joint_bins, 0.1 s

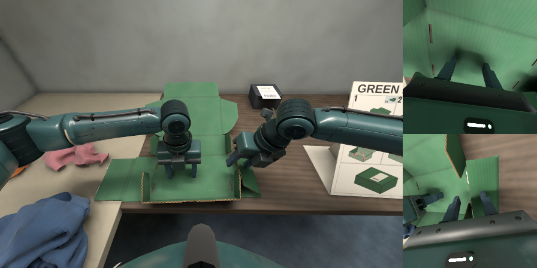R joints 81 50 -86 123 76 -68 70, 414 -106 60, 23 33 -92, 12 -94 -31, 46. L joints 79 26 -88 105 79 -90 81, 410 57 15, 0 0 -100, 4 -100 0, 59. Torso joints 307. Base. Head 0 42. Camera 111 0 442, 75 0 -67, 0 -100 0

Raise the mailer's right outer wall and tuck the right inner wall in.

133 129 129 124 136 118 122 106 128 128 128 128 128 128 128 137 128 128 128 128 128 128
